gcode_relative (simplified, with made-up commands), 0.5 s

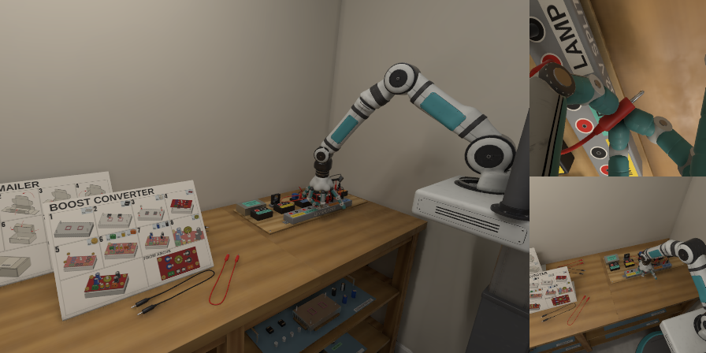R 625 85 79, 8 -12 -99, -28 95 -14, 11, tips 0 -13 133, 102 -33 138, 8 11 132, -7 11 132, -101 -33 138. Base. Camera -198 1065 570, 75 -59 -28, -61 -79 4

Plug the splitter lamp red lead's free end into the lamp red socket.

G91 G1 X88.5 Y-48.1 Z46.3 A0.5 B-2.7 C-26.4 S0.0
